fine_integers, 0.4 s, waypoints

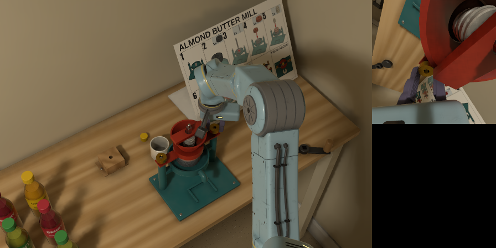R 532 -175 970, 0 0 -100, 63 77 -1, 27. Base. Camera -136 358 2062, 51 -35 -79, -55 -83 1
53173,-17467,97036,-10547,-29564,77,2682,0,0,0

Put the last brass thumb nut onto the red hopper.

51855,-16904,97022,3644,-31191,86,4182,6,21,1
